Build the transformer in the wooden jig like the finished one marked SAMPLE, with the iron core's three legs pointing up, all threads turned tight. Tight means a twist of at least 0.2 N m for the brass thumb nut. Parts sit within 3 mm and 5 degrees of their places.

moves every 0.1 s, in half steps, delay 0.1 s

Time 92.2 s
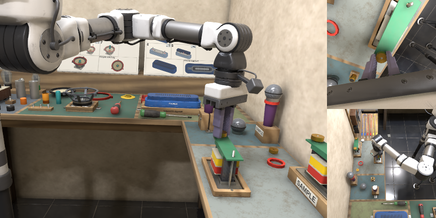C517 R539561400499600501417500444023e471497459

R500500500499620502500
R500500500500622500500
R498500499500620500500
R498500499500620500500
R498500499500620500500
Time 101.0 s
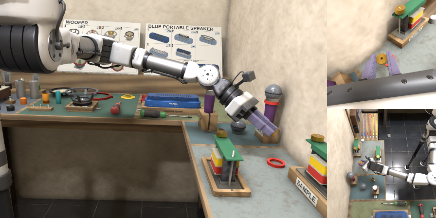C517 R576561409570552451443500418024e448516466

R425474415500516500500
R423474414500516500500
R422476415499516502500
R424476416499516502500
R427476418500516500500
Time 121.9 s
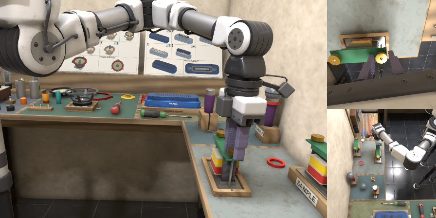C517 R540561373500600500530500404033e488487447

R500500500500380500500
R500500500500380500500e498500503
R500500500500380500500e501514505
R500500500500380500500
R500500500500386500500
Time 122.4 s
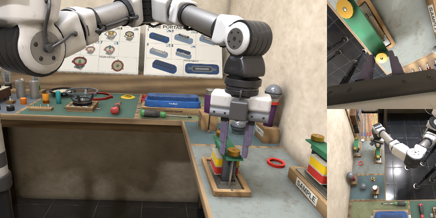C517 R540561373500600500598500478033e488484446

R500500500500426500500
R500500500500468500500
hold
R500500500500500500467
hold
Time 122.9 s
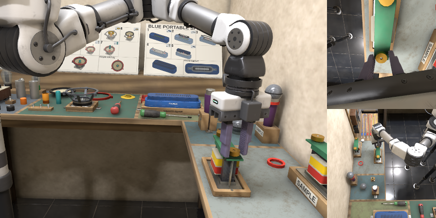C517 R540561373500600500595500532033e487480445

hold
hold
hold
hold
R500500500500548500500
R500500500500594500500
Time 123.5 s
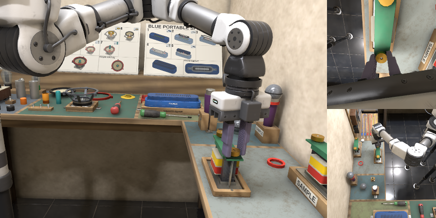C517 R540561373500600501595500532025e487480445

R500500500500618500500
R500500500500620500500
R500500500500620500500
R500500500500620500500e502532508
R500500500500620500500
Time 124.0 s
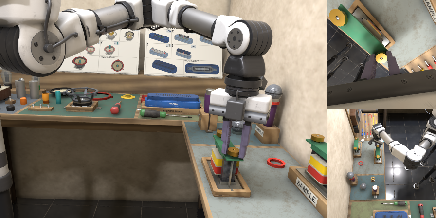C517 R540561373500600500582500443025e488486447

R500500500500622500500
R500500500501622498500
R500500500501620498500
R500500500501620498500
R500500500500620500500
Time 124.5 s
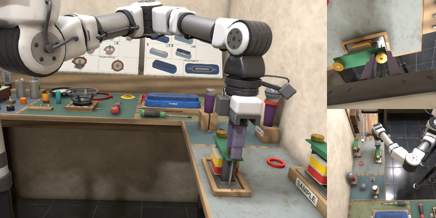C517 R540561373500600500492500400025e488492448

R500500500500622500500
R500500500501622498500
R500500500501620498500e504524500
R500500500501620498500
R500500500501620498500
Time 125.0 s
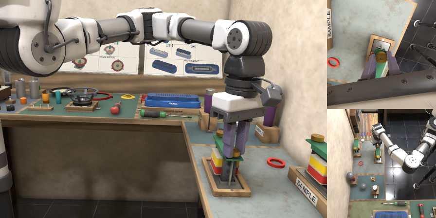C517 R540561373500600500410500457025e488497449

R500500500501620498500
R500500500501620498500
R500500500501622498500
R500500500501622498500
R500500500501622498500
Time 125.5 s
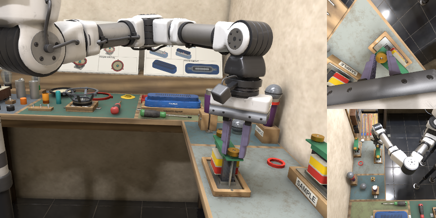C517 R540561373500600500418500557025e489501449

R498500499500620500500
R498500499500620500500e503518499
R498500499500620500500
R500500500500622500500
R500500500500622500500
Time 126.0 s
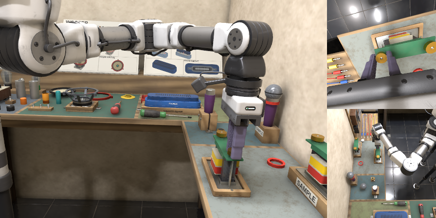C517 R540561373500600500508500600025e489504450

R500500500501612498510
R500500500501574498508
hold
R500500500500506500500
hold
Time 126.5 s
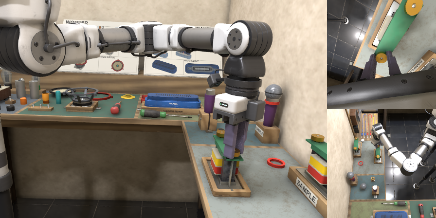C517 R540561373500600500574500567032e489506450

R500500500
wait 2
R500500500500454500500
R500500500500406500500
R500500500500380500500
R500500500499380502500e501496498
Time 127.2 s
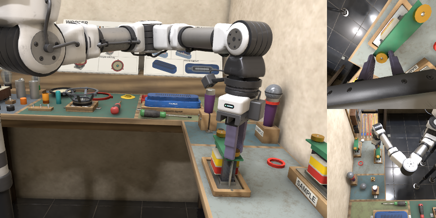C517 R540561373500600500551500586033e489505450

R500500500497380501500
R500500500498380499500
R500500500500380500500
R500500500499380502500
R500500500499378502500
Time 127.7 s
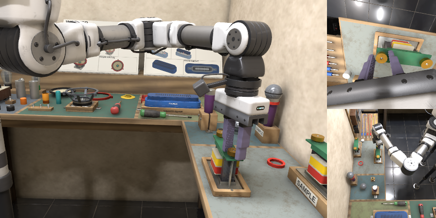C517 R540561373500600500451500587033e489502450

R500500500500378500500
R500500500500380500500e501492498
R500500500500380500500
R500500500500380500500
R500500500500380500500
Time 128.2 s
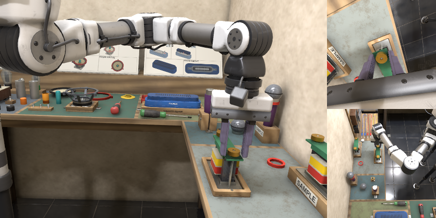C517 R540561373500600500400500501033e489499449

R500500500498380499500
R500500500498378499500
R500500500500378500500
R500500500499380502500
R500500500499380502500
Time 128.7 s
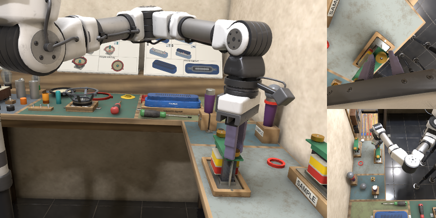C517 R540561373500600500449500414033e489495449

R500500500498380499500
R500498500500380500500
R500498500500380500500
R500500500500378500500
R500502500500380500500e498482496
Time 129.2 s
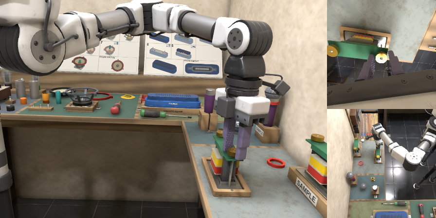C517 R540561373500600500549500413033e488489448

R500500500500380500500
R500500500499380502500
R500498500500378500500
R500500500500386500500
R500500500500426500500
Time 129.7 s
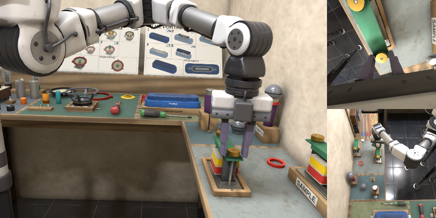C517 R540561373500600500600500499033e488483446

hold
R500500500
R500500500500500500467
hold
hold
hold
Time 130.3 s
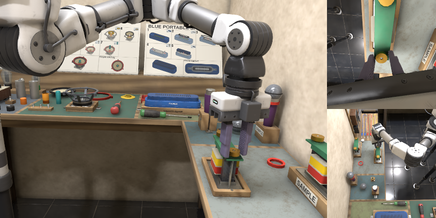C517 R540561373500600500595500532033e487481445

hold
hold
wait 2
R500500500500546500500
R500500500500594500500
R500500500500618500500e503536511
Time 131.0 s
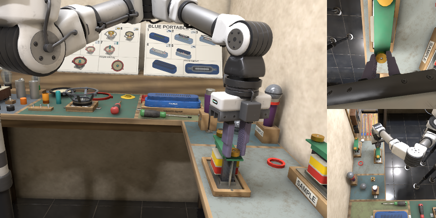C517 R540561373500600500597500522023e488481445

R500500500500620500500
R500500500500620500500
R500500500500620500500
R500500500500620500500
R500500500500622500500
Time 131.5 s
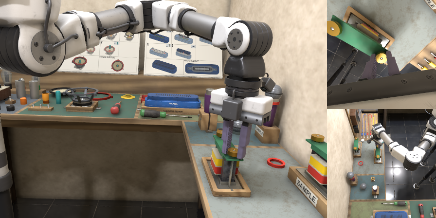C517 R540561373500600500569500427023e488489447

R500500500500622500500
R500500500501620498500
R500500500501620498500
R500500500500620500500e502526504
R500500500500622500500
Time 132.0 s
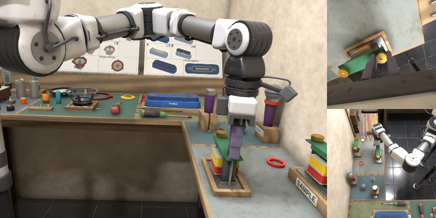C517 R540561373500600500472500404023e488493449

R500500500500622500500
R500500500500620500500
R500500500501620498500
R500500500501620498500
R500500500501622498500
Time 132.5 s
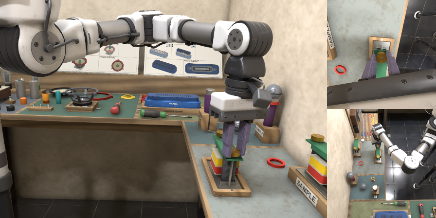C517 R540561373500600500403500477023e489498449

R500500500501622498500
R500500500501620498500e503518499
R500500500501620498500
R500500500500620500500
R500500500500622500500
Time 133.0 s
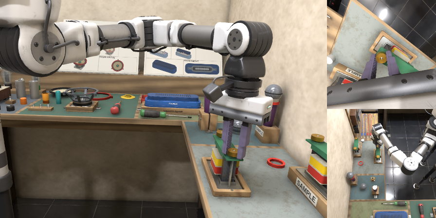C517 R540561373500600500431500573023e489502449

R500500500500622500500
R500500500500620500500
R500500500501620498500
R500500500501620498500
R500500500500614500510e499512502
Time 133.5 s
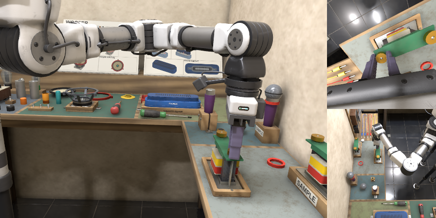C517 R540561373500600500529500596023e489505450

R500500500500574500500
R500500500500532500500
hold
hold
hold
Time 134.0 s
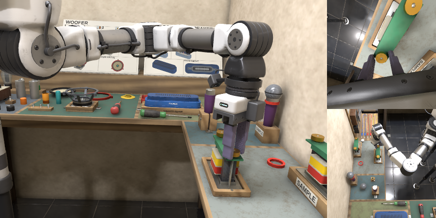C517 R540561373500600500574500567033e489506450

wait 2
R500500500500452500500
R500500500500406500500
R500500500500382500500
R500500500500380500500
R500500500500380500500
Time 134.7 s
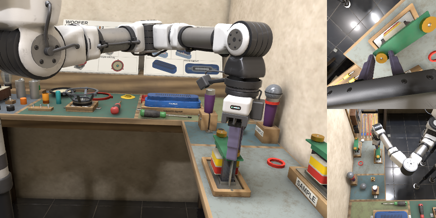C517 R540561373500600500532500595033e489504449

R500500500500380500500
R500500500500380500500
R500500500498378499500
R500498500498378499500
R498500499497380501500e498492499
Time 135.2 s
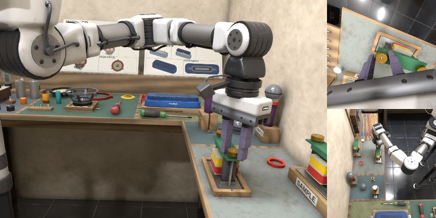C517 R540561373500600500434500575033e489500449

R500500500499380502500
R500500500499380502500
R500500500500380500500
R500500500500380500500
R500500500500378500500
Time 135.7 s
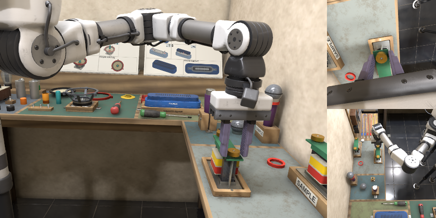C517 R540561373500600500402500481033e488496449

R500500500500378500500
R500500500500380500500
R500500500500380500500
R500500500498380499500
R500500500498380499500e495480497
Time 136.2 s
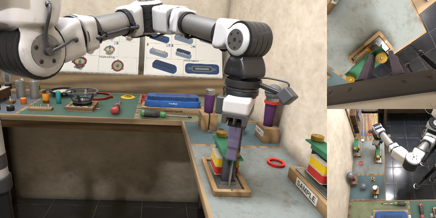C517 R540561373500600500468500405033e488490448

R500500500500380500500
R500498500499378502500
R500498500500378500500
R502500501500380500500e497476494
R500500500500380500500e502506501
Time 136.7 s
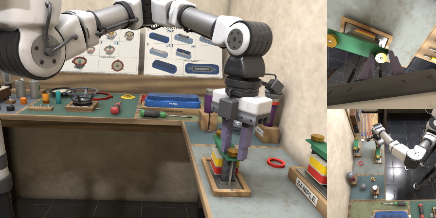C517 R540561373500600500566500425033e487484446

R501500498498380499500e502514504
R500500500498380499500
R499500502499388502500
R500500500499426502500
R500500500500468500500
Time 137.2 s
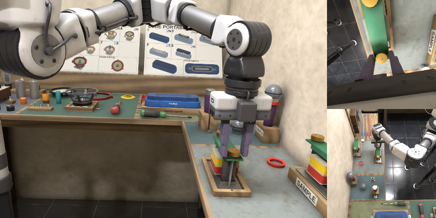C517 R540561373500600500598500518033e487482445

hold
R500500500500500500467
hold
hold
hold
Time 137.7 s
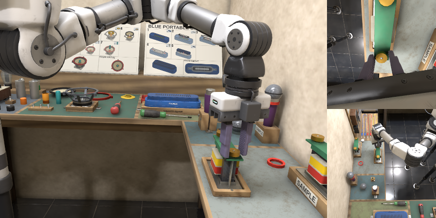C517 R540561373500600500595500532029e487481445

hold
hold
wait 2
R500500500500546500500
R500500500500594500500
R500500500500620500500
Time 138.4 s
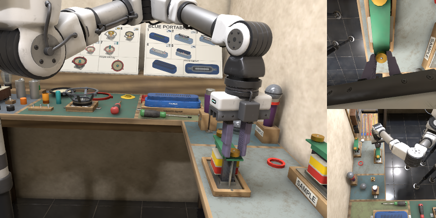C517 R540561373500600500599500512025e487482445

R500500500501620498500
R500500500501620498500
R500500500501620498500e502530508
R500500500500620500500
R500500500500620500500
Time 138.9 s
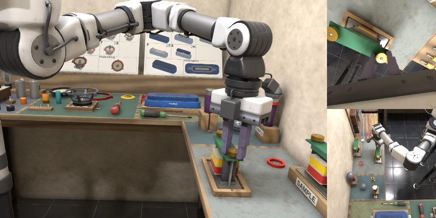C517 R540561373500600500561500421025e488489447

R500500500500622500500
R500500500501622498500
R500500500501620498500
R501500498500620500500
R501500498500620500500e502524504
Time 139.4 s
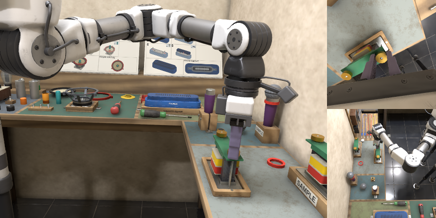C517 R540561373500600500462500408025e488494449

R501500498500622500500
R501500498501622498500
R499500497501620498500
R499500497501620498500
R499500497500620500500
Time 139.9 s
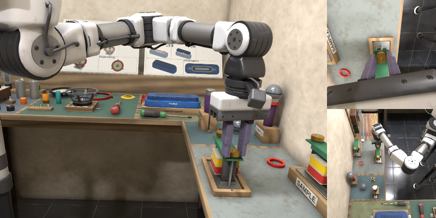C517 R540561373500600500401500487025e489499449

R499500497500622500500
R499500497500622500500e500520504
R499500497500622500500
R499500497500620500500
R499500497500620500500
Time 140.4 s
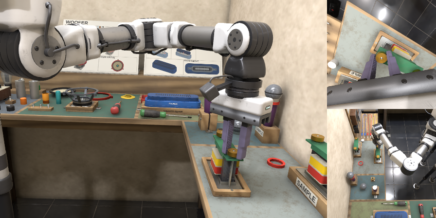C517 R540561373500600500439500580025e489503449

R499500497500622500500
R498500499500622500500
R498500499500620500500
R498500499500620500500
R499500497500614500510
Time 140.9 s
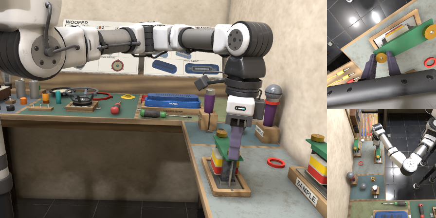C517 R540561373500600500538500592025e489506449

R499500497500576500508
hold
hold
hold
hold
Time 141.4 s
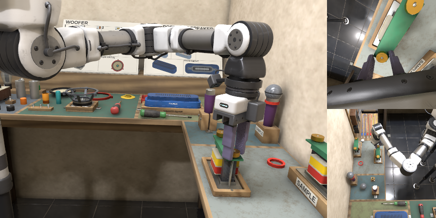C517 R540561373500600500574500567033e490507449

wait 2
R499500502500454500500e500506500
R499500502500408500500
R500500500498382499500
R500502500500380500500
R502500501500380500500
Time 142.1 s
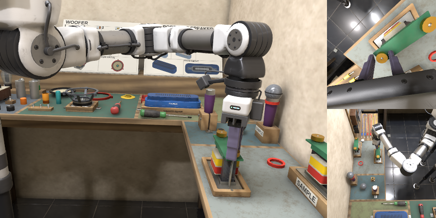C517 R540561373500600500532500595033e489507450

R502500501500380500500
R500500500500378500500
R500500500499378502500
R500500500497380501500
R500500500498380499500
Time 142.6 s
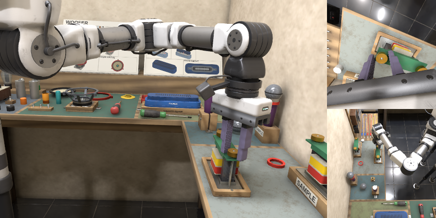C517 R540561373500600500434500575033e489503449

R500500500500380500500
R500500500500380500500
R500500500500380500500e497488501
R499500502500380500500
R500500500499378502500
